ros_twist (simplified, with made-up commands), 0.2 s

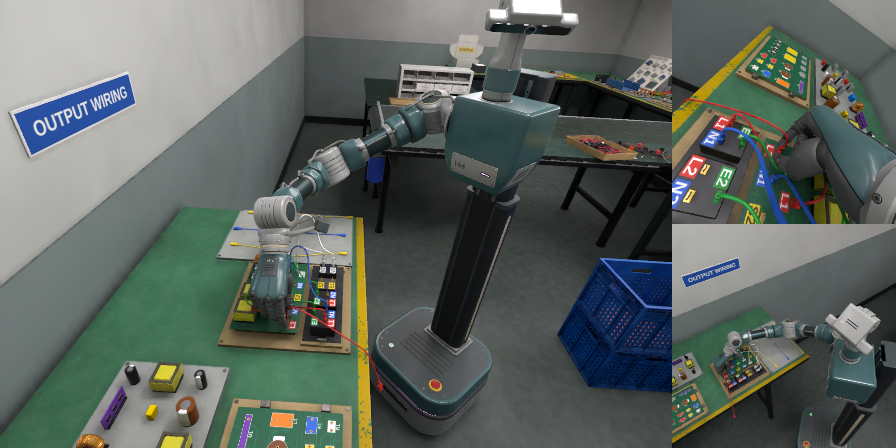R 673 -3 848, -8 17 -98, 74 67 6, 1, tips 16 35 124, 16 60 125, 6 42 71, -10 41 62, -21 40 57. Base. Camera 942 457 1425, -55 -64 -54, -78 63 5

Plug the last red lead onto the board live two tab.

twist: {linear: {x: -0.002, y: 0.000, z: 0.002}, angular: {x: 0.00, y: 0.00, z: 0.00}}
gripper: {position: 0.006}
thumb: {thumb_x: -0.001, thumb_y: -0.008, thumb_z: 0.000}
index: {index_x: 0.000, index_y: 0.000, index_z: 0.000}
middle: {middle_x: 0.000, middle_y: 0.000, middle_z: 0.000}
ring: {ring_x: 0.000, ring_y: 0.001, ring_z: 0.011}
little: {little_x: -0.001, little_y: -0.005, little_z: 0.004}
cmd_vel: {linear: {x: 0.000, y: 0.000}, angular: {z: 0.00}}
